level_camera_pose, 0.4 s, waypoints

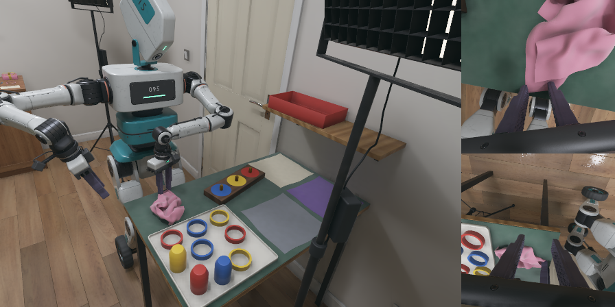R -400 577 733, 30 93 22, -60 0 80, 50. L -234 706 928, -1 100 1, -55 0 -84, 36. Base. Camera 723, 4 48 88, 100 -8 0
R400644433530593522440500580050 L442677482499600501445500416036 B500500500

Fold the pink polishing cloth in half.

L442677482499600500445500416036
